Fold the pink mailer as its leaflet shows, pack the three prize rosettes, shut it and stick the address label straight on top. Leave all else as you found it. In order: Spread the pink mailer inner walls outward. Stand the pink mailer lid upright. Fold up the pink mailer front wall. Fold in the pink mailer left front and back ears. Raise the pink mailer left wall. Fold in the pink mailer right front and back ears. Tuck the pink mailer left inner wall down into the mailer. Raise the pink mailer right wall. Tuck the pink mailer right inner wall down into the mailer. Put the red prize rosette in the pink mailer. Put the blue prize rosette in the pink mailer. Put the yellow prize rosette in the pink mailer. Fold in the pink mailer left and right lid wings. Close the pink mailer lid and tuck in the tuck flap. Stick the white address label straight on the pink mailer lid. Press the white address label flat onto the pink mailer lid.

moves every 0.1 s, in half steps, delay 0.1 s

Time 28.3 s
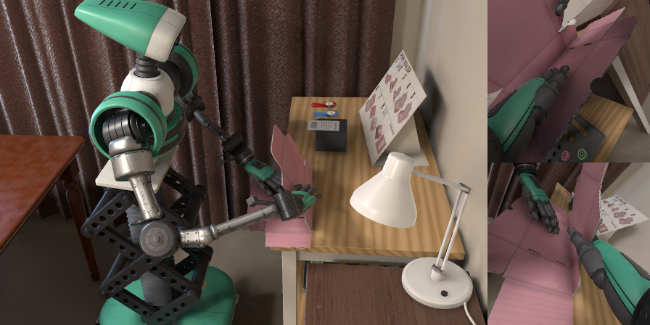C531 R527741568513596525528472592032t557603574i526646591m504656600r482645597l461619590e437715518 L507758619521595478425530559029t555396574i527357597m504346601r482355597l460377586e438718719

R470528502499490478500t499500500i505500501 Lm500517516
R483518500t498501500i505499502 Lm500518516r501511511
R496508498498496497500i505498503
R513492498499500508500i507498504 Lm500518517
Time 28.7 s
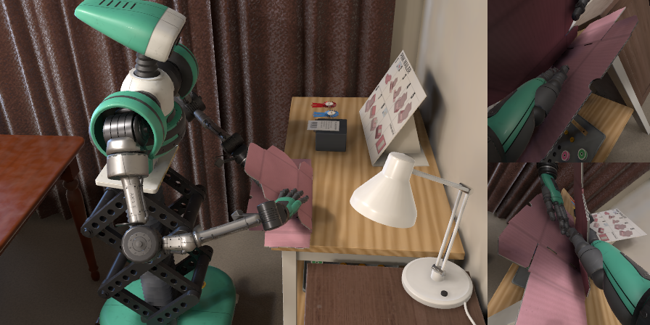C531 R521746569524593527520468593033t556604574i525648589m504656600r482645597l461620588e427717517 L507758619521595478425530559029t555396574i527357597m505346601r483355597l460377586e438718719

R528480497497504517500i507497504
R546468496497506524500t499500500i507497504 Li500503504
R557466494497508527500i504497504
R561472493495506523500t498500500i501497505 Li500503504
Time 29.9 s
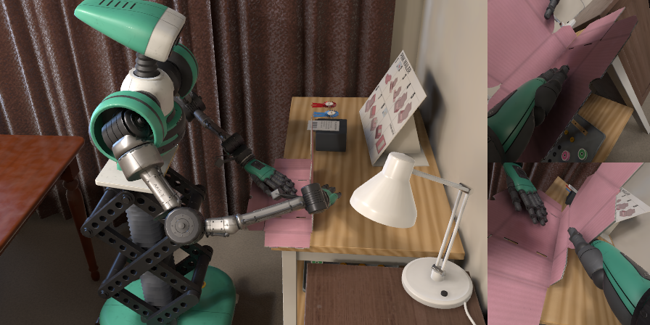C531 R543738564504598520528480594030t556604574i529641600m504656600r482645597l461621588e456708523 L507758619521595478425530559029t555396574i527357597m504346601r482355598l460377586e438718719

R533508484t500500501 Li500503502
R533508481t499501500i500501499
R532510480497502500500t500500499 Li500502502m500520518
R529510475498504501500t501500500 Li500504504
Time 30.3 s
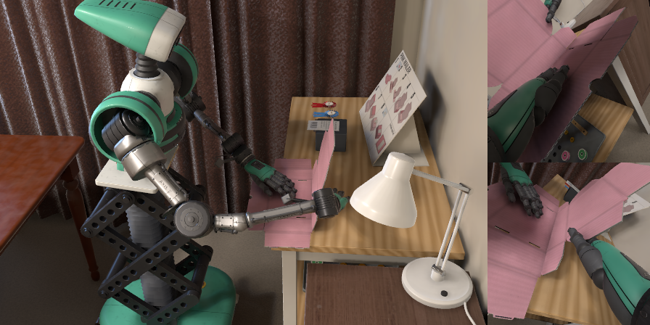C531 R549739560503598519527480594031t556604575i526643597m504656600r482645597l461621588e462705525 L507758619521595478425530559029t555396574i527358597m504346601r482355598l460377586e438718719

R526508464500504500500t499500500
R515502435
R504492406500498500500
R494488389500496500500 Li500503504
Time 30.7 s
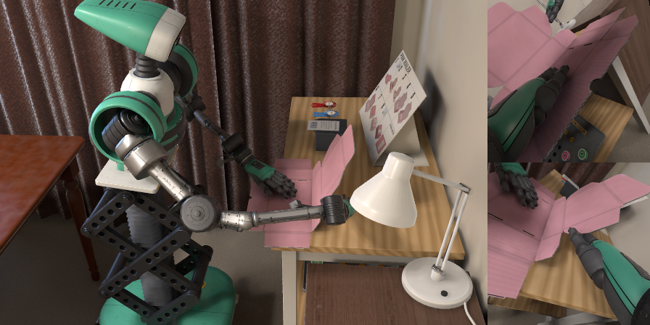C531 R553740552504598519529481594031t555604574i527644597m504656600r482645597l460621588e466701526 L507758619521595478425530559029t555396574i527358597m504346601r482355598l460377586e438718719

R484486391500496500500t501500500
R458484417 L495536506
R430480444 Li500502503m501521518r501511510
R406480469498498501500e400532436 Li500502502
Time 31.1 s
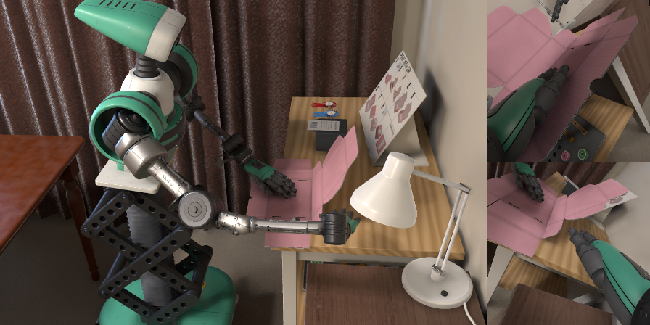C531 R549737532503598520527480594031t556604574i527644597m504656600r482645597l460621588e465696520 L507758619521595478425530559029t555396574i527357598m504346601r482355598l460377586e438718719

R397478483 Li500502502m500521518r501510510
R404480493
R423484496501500502500 Li500501502
R457492499
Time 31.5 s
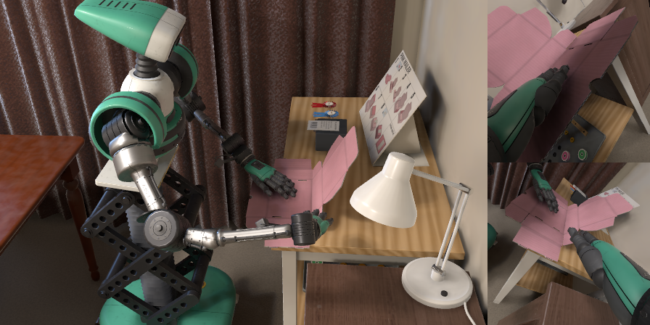C531 R529732527504598518526481595031t556604574i527644597m504656600r482645597l460621588e445701508 L507758619521595478425531559029t555396574i527357597m504346601r482355598l460377586e438718719

hold
Li500501501m500522519
hold
Li500502502
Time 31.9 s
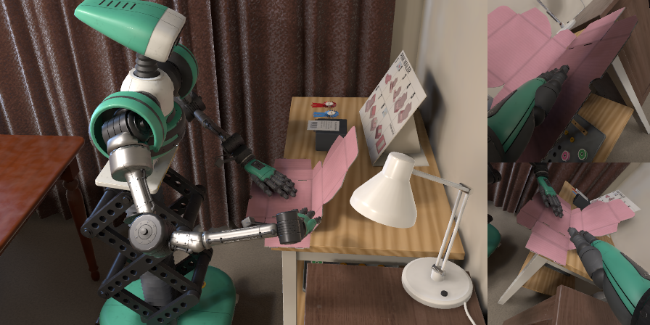C531 R523731527504598519526481595031t556604574i527644597m504656600r482645597l460621588e439701506 L507758619521595478425530559029t555396574i527357597m504346601r482355598l460377586e438718719

Li500501501
Li500501500
R506504498 Lm500522519
hold
Li500500499r501510509
Li500500499
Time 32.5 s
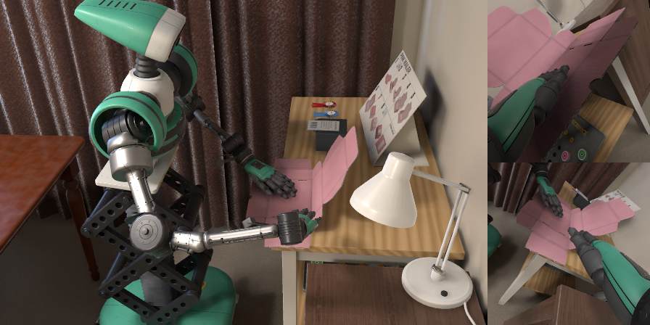C531 R524731527503598519526481595031t556604574i527644597m504656600r482645597l460621588e439701506 L507758619521595478425531559029t555396574i527357598m504346602r482355598l460377586e438718719

Li500500498
Li500500498
Rt503498501i500498502m500499501l500499500 Li500499497r501510510
Rt518482511i499490510m501494506r501491509 Li500498495
Rt521453530i498477520m501481517r502452524l502481512 Li500497494m500523519
Rt499426543i498469522m502467521r506410505l510441509 Li500497493r501510510
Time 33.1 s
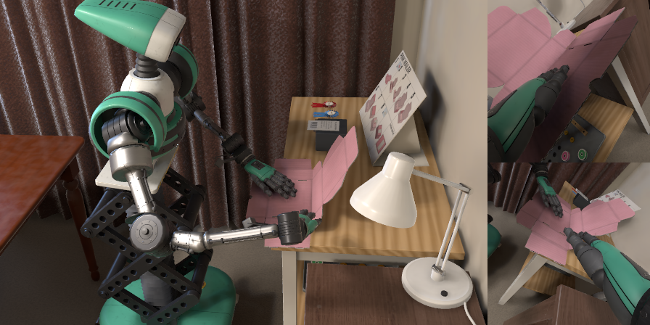C531 R524731527503598519526481595035t568594580i526637604m505651605r483638604l461618591e439701506 L507759619521595478426530559030t555396574i527356596m504346601r482355597l460377586e438718719

Rt457412539i498478514m501460517r507413463l517425480 Li500500501
Rt442431520i499485508m501472508r505451447l514446459 Li500504506
Rt460462504r502488465l511482466 Li500504506
Rt484482497l503499484 Li500501502m500524520
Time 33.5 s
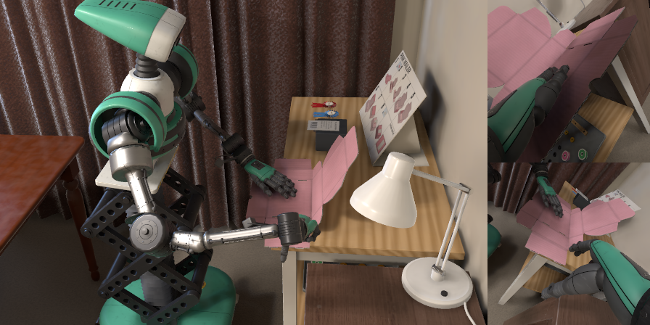C531 R524731527503598519526481595095t528499626i524609623m506608625r490541572l478539570e439701506 L507759619521595478425530559030t555396574i527356596m504346601r482355597l460377586e438718719

Rt492493498m500499500r500499497l501500495 Li500501501
R505500514497500500500t494504500i500492501m500494500l501501497 L495526503509500516500i500501501
R502494538494498502500t496506501 L497512502506500508500
R501490566490494503500m500495500 L502500499503498505500
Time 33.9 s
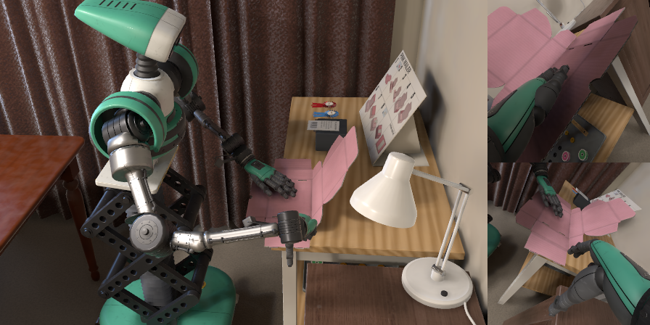C531 R524731529504598518526482595096t516491624i524601625m506603625r490540566l479539560e439701506 L507758619522595478426531559029t555396574i527357597m504347602r482356599l460377586e438718719

R498484587485494503500i500498501m500499500 L508488494
R498480600484494502500t500509502i500495501m500496500r500500498l500500498 L511476492i500499500m501520515r501506506
R497480606484494502500t499500500i500499500m500499500r500500499l500500499 L508462494m500516511r501500501
R498484597484494502500t500504501i500497500m500496500 L504454495m500508506r500493494
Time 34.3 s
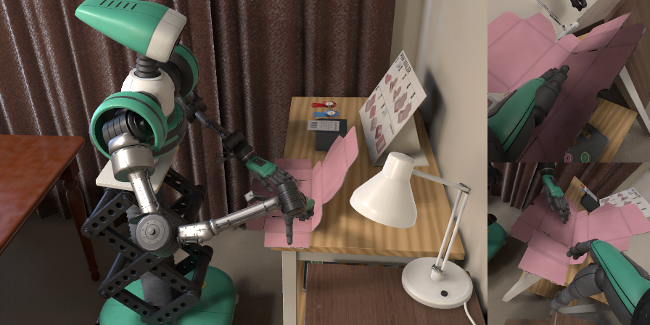C531 R523728546501600508522492597084t515499625i524595626m506599625r490540565l479539559e441703508 L509754617522595478425531559022t555396574i527356597m505362616r483365608l460377586e439719718

R498486583487494502500t500510502i499495501m500493501r500501498l500500498 L503452498i500499499m500499500
R498490556493496500500t500497499i500503500m500499500r500500501l500500501 L502464499i500499498m500483488r499496495
Rt500498500i500501500m500499500r500500501l500500501 L500482500m500482484r499497496
R499498506500500500500t500491498i500505499m500504500r500500502 Lm500487487r499497496
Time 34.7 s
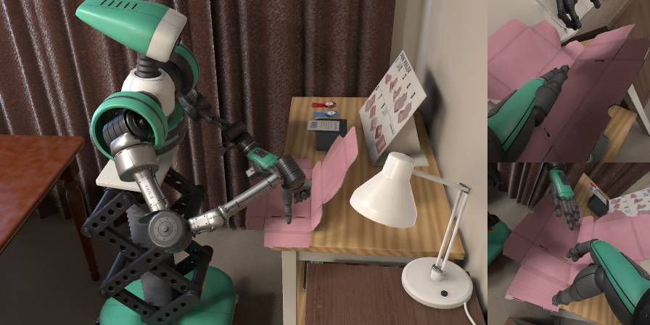C531 R523725560500600500519500598079t515501626i523595626m506595626r490540565l479539559e447703512 L510746617520596479425529559025t556396574i527356597m505356612r483358601l460377586e444718718

Li500499498m500494493
Li500499498
Rt500499499
hold
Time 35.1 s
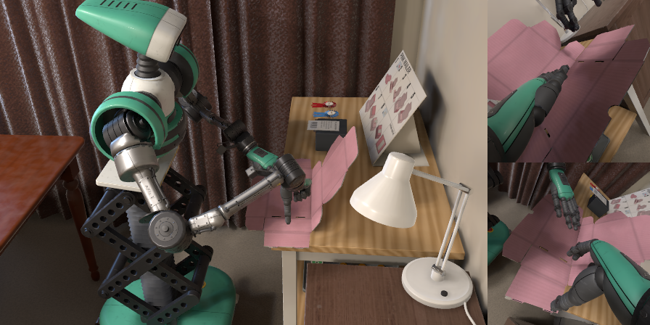C531 R523725560500600500519500598088t515495625i523598625m506598626r490540566l479539559e447703512 L509746617520596479425528559028t555396574i526359600m505347602r482355598l460377586e444718718

R497500500
hold
hold
R498500501
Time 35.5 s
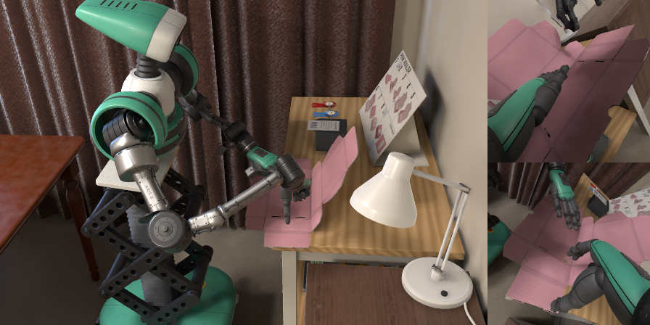C531 R523725560500600500519500598088t515495624i523598625m506598626r490540566l479539559e447704512 L509746617520596479425528559028t555396574i526359600m505347602r482355597l460377586e444718718

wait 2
R499500513 L485504510498508497500
R501502529500498500500 L467510523497516495500
R501502546 L450514536494524492500
R500504554500498500500 L439516541491528491500
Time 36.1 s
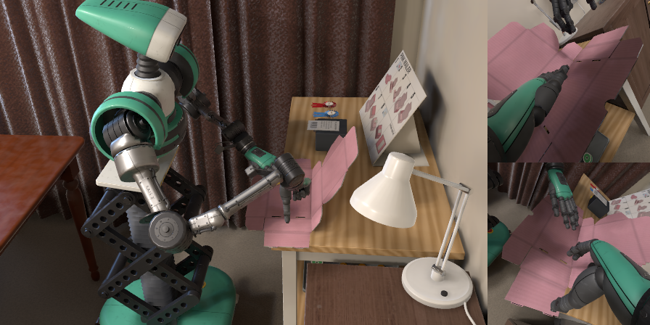C531 R523725563500600500519500598088t515495624i523598625m506598626r490540566l479539559e448704512 L507746619520595477428530563028t555396574i526359600m505347602r482355597l460377586e442714722

R500504559 L435518544490532490500
R501506563500498500500 L434522542490532490500
R501506573 L433524540490532490500
R498508583502498499500 L432526539487530489500
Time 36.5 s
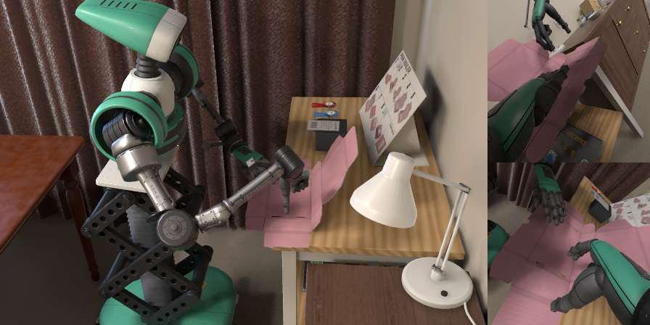C531 R523726574500600500517500598088t515495624i523598625m506598626r490540566l479539559e452706517 L494750627522592467445539574028t555396574i526359600m505347602r482355597l460377586e436697737

R497512593502498499500 L431532534485530489500
R497518593502496499500 L431538527483528490500
R499540577 L439536521484522492500
R500560554 L452530515487516495500
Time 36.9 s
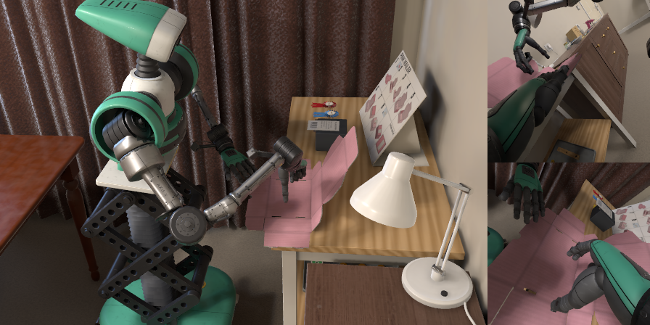C531 R523729592500600500515500599088t515495624i523598625m506598626r490540566l479539559e457709525 L480756634521586454464551578028t555396574i526359600m505347602r482355597l460377586e430687742

R499572530 L473518507493510497500
R501568512 L490506503
R500552503
R500532500 L500500500
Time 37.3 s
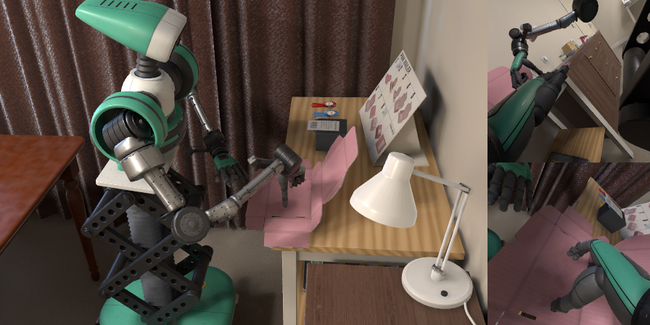C531 R523742600500600500515500599088t515495624i523598625m506598626r490540566l479539559e456714530 L474760635520582447472557578028t555396574i526359600m505347602r482355597l460377586e427687742

R500518500
R500514500
Rm500501500
hold
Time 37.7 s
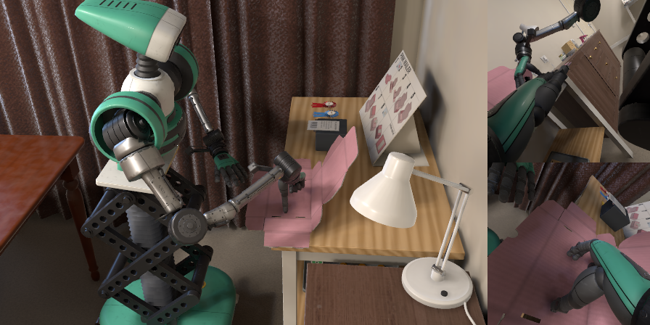C531 R523746600501600501515499599088t515495624i523598625m507598625r490540566l479539559e455715530 L474760636519583447472556578028t555396574i526359600m505347602r482355597l460377586e428687742

hold
R499512498500500503500
Rm499502501
L504500499
Rt500502501m499503501
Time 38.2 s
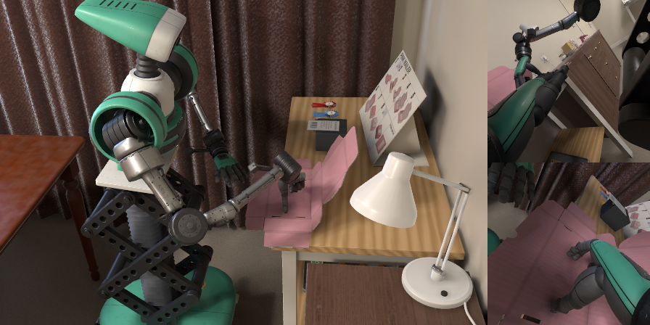C531 R523746600501600501515499599089t515494624i523598625m506597625r490540566l479539559e455715530 L474760636519583447472556578028t555396574i526359600m505347602r482355597l460377586e428687742

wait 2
Rm500504500
Rt500502500
R500516497
R500522497m500504500
R500526497m499505500
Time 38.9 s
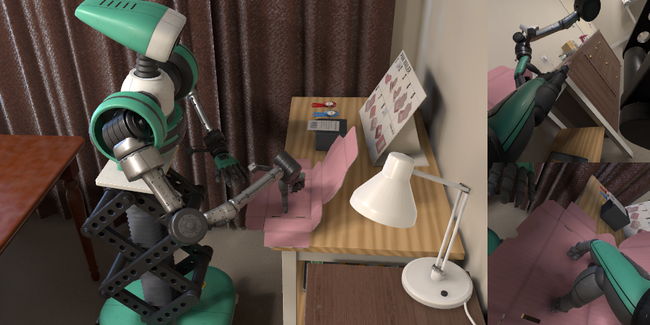C531 R523746600501600501515499599088t515495624i523598625m506598625r490540566l479539559e455715530 L474760635519583447472556578028t555396574i526359600m505347602r482355597l460377586e428687742

R500530497m499505501
Rt500503501
R499530496t500504501m499506501
hold
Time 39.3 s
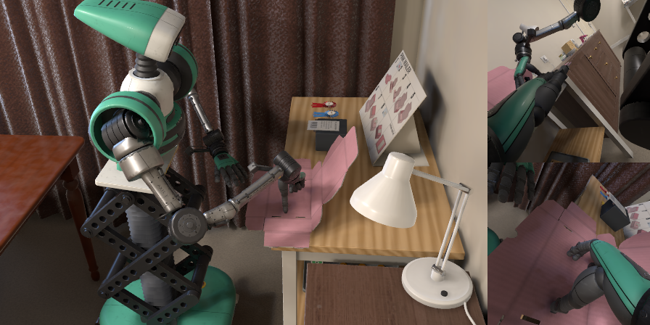C531 R523746601501600501515499599089t515493624i523598625m507597625r490540566l479539559e455715530 L474760636519583447472556578028t555396574i526359600m505347602r482355597l460377586e428687742

Rt500505501m499507501
hold
Rm499508502
R499532496t500505501
R499534496t500505500m499508501 Le514494502
Rt500506501m499509501 Le522488506
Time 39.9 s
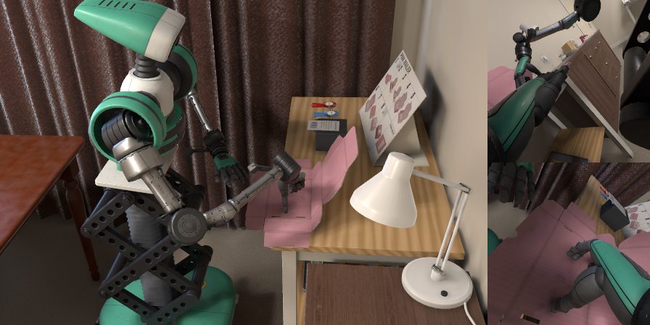C531 R523746601502600501515498599089t515494624i523598625m507597625r490540566l479539559e455715530 L474760635520583447472556578028t555396574i526359600m505347602r482355597l460377586e428687742

Rt500506501 Le526488506
Rm498509501 Le525490504
Le524490503
Le524490503
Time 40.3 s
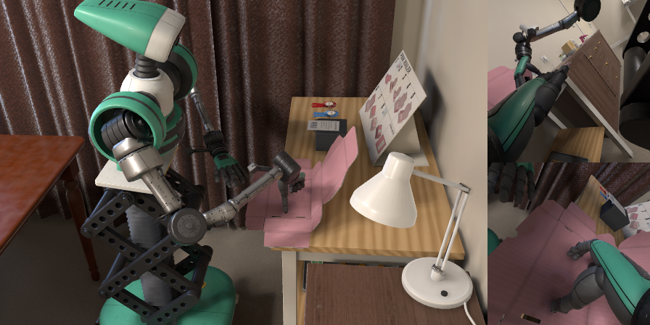C531 R523746600502600501515498599089t515494624i523598625m507598625r490540566l479539559e455715530 L474760635519583447472556578028t555396574i526359600m505347602r482355597l460377586e433685742

Le524490503
Rt500506501m498509500 Le524490503
Le523490501
Rm498510500 L506500501e521488502
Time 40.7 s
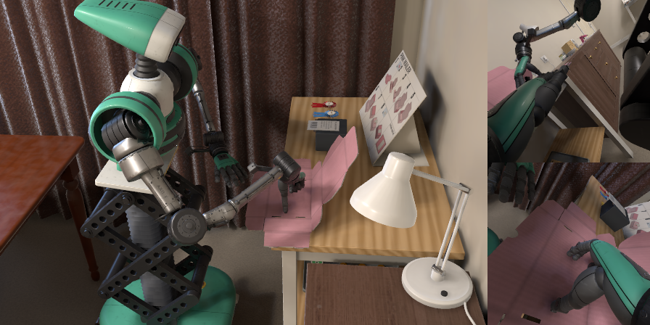C531 R523746600502600501515499599088t515495624i523598625m506598625r490540566l479539559e455715530 L474760635519583447472556578028t555396574i526359600m505347602r482355597l460377586e437683743

Le523490501
Le524490500
L504504499
L503522498497498500500
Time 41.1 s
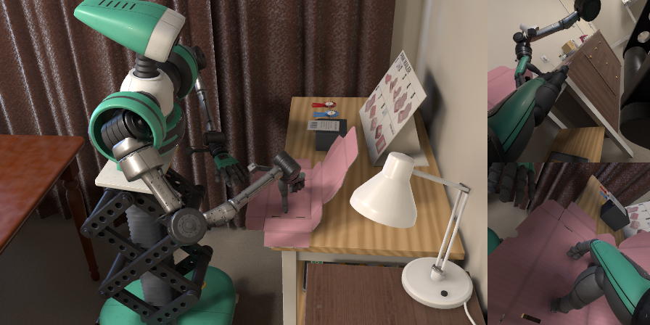C531 R523746600501600501515499599089t515495624i523598625m506599625r490540566l479539559e455715530 L474760635519583447472556578028t555396574i526359600m505347602r482355597l460377586e442681743

Rt500507501m499508500 L501546494494496499500
Rm499508501 L500568493490494497500
L503578488490494497500
Rm499507501 L526558474493492497500
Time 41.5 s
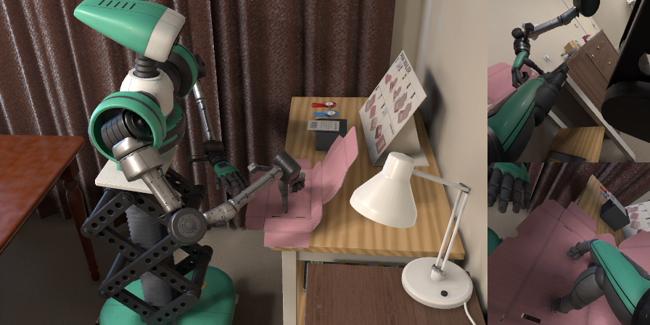C531 R523746600502600501515499599089t515495624i523598625m506600625r490540566l479539559e455715530 L473769634522580444471561574028t555396574i526359600m505347602r482355597l460377586e441688741

Rt500507502 L548528461496492501500
L556502458l500500499e515536477
L549490465500496500500e516522484
L533480477
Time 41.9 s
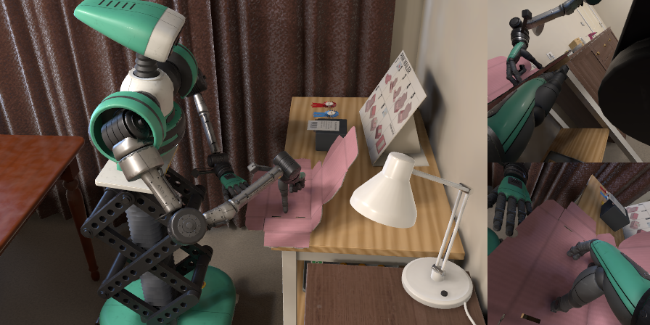C531 R523746600502600501515499599089t515495625i523598625m506599625r490540566l479539559e455715530 L481774627525578442468563571028t555396574i526359600m505347602r482355597l460378585e441700735

Rm500507501 L518474487
Rt500505501i500498500m500501500 L507470495501498502500
Rt500508501i500496500m500497500r500500497l500500498 L502466496501494502500
R499534498t500510502i500496501m500495501l501500497 L499458491504488502500
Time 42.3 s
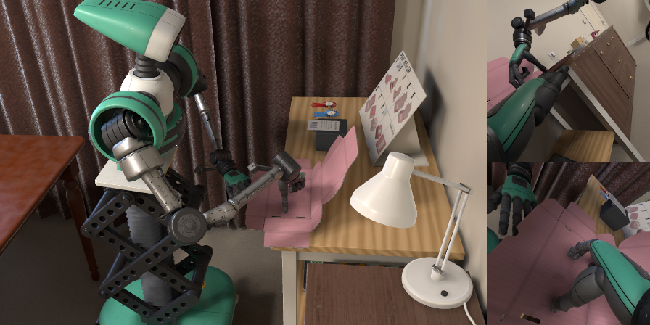C531 R523746601501600501515499599089t515494625i523597625m506599625r490540566l479539559e455715530 L484769624526579444467562571028t555396574i526359600m505347602r482356598l460377585e442700734

Rt500510502m500496501r500500497 L498452484505482504500r501499499
Rt500509501i500500501m500498501r500500497l501501498 L502450482508480504500r501497497l500499499
Rt499507501i500501500r500500497l500500498 L507452483510478503500l500498499e305562403
Rr500501498l500501498 L515456490513476505500e302562357
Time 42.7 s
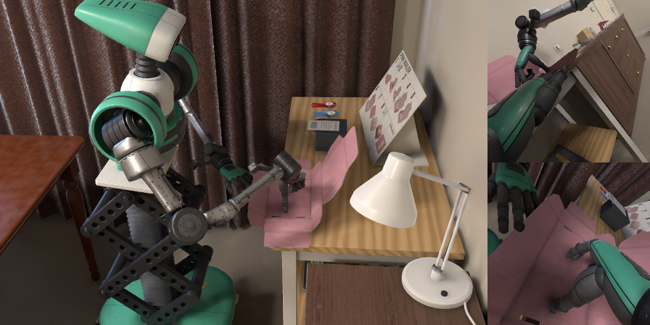C531 R523746601501600501515499599088t516493624i523595626m507598625r490540562l479540556e455715530 L484761622529582450456557569028t555396574i526359600m505347602r483359602l460380588e424704732

Rm500499501 L526458491516474508500r500494493l500497497e337552327
Rt500506501i500502500 L540464494518474512500r499493491l499494493
Rt500505501r499500501l500499501 L551474493518478512500r497493491l498494493
R499534496t500504501m500499501r499500502l500499502 L553486494515486511500l497496494
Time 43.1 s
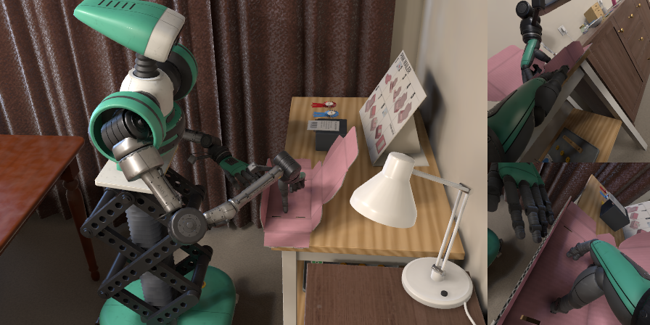C531 R523746601501600501515499599089t515493624i523596626m506598625r490541560l479541554e455715530 L488754621529589465441546567028t555396574i526359600m505347602r488359601l462377586e391715701

R499536496r500500502 L548496495510492510500r495494494
L536502496506494508500r492496496l499500500
Rt500506501 L522504497503496505500r491498497l500499499
R498536494t500507501i500501499 L506502498501498502500m499499499r493499498
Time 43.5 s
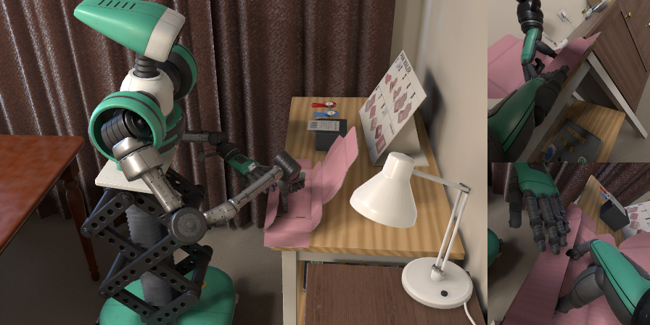C531 R523746601501600501515499599089t515493624i523596627m506598625r490541562l479540556e455715530 L495753621526592472436538566028t555396574i526359600m506347603r486352594l459376584e394722688

Rr500500499 L490498500496500498500m498499499r493500499
Rl500500499 L477500502491504494500r493500499
Rt500506501 L464508504487508489500
Rt500505501 L460520506483514487500r496501501
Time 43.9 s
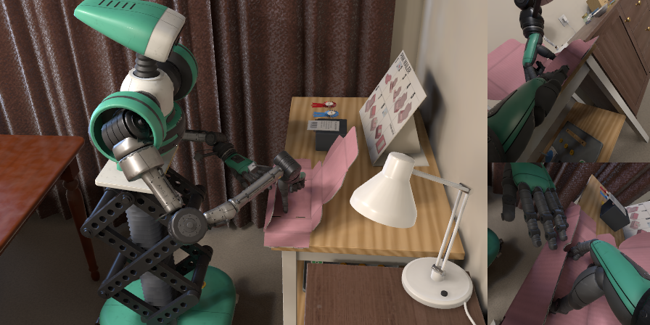C531 R523746601501600501515499599089t515493624i523596626m506598624r490541562l478540556e455715530 L492752621529590469439543566028t555396574i526359600m504346602r480351591l460375583e392719691

Ri501501500r500500501l501500501 L464530508482522488500r498502503
Rt500504501m500500501 L476530525487524492500r499502503
Rr500500502l500500502 L478518545497524500500r502504506e606430648
Ri500501500 L476500566509524506500r504503504e595404629
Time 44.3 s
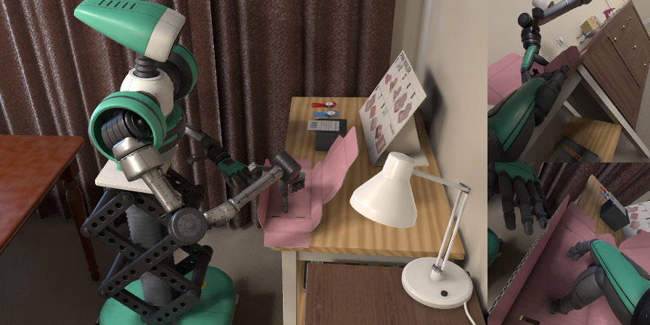C531 R523746601502600501515499599090t515492624i524596626m506597624r490541563l479540556e455715530 L484757624531584456452554570028t555396574i526359600m504346602r477353594l460375583e400710717

Rl500500501 L468480579517524510500r504502503e578378609
L474468585523524511500m501500500e578358592
Rr500500501 L487466578524524510500r501500500e568368564
Rt500504501 L503468569525526507500r501500500e524414530
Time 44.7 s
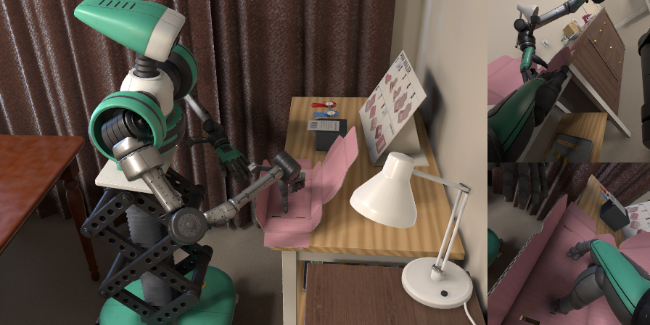C531 R523746601501600501515499599090t515492624i523596626m506598624r490541564l479540558e455715530 L478753641519591462462542582028t555396574i526359600m504346602r482355597l460375583e417687740

Rl500500501 L518468566525526504500e474470501
Ri500502500 L529466568526528501500e456506490
L536466568526528501500e472522488
L538468566526528501500e489528491
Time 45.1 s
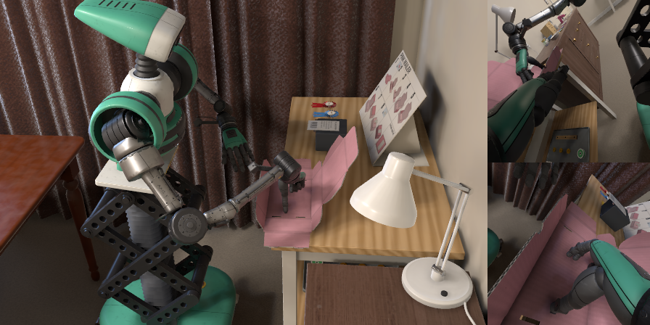C531 R523746601501600501515499599089t515493624i523597626m506598624r490541565l478540558e455715530 L480746654512596475479527594028t555396574i526359600m505346602r482355597l460375583e417677743

L539470568527526500500e506530491
L537472565526526501500e515526497
L531478554521522502500e522520499
L524484540516516501500
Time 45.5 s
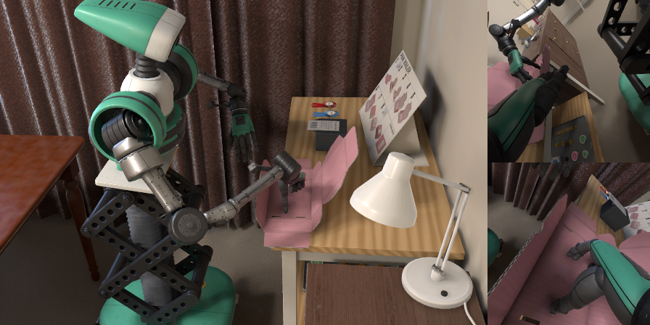C531 R523746601501600501515499599089t515493624i523597626m506598624r490541565l478540559e455715530 L487740667509599489497511599028t555396574i526359600m505346602r482355597l460375583e417682742

L515492521510508500500
L507498507
hold
hold
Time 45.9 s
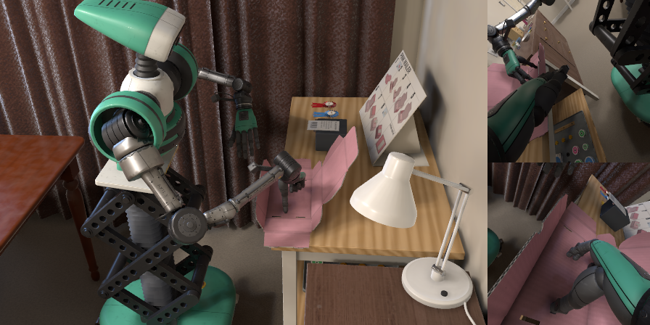C531 R523746601501600501515499599089t515492624i523597626m506598624r490541565l478540559e455715530 L489739671509599494503506600028t555396574i526359600m505346602r482355597l460375583e419683742

hold
hold
L506504501
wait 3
Lt502501501i500498498
Lt516514508i500505505m500505505r500505505l500501501
